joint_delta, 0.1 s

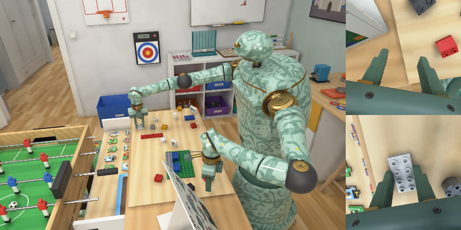R joints 94 13 -84 23 -126 97 -119, 703 -265 22, 0 1 -100, -99 -17 0, 31. L joints 77 73 -70 129 115 -109 66, 414 316 76, 0 0 -100, -40 -92 0, 48. Torso joints 199. Base. Camera 603 981 780, -7 -87 -49, -99 11 -4

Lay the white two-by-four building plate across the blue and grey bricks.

R503511498526498506513469 L501499499499501498502500 B500500500
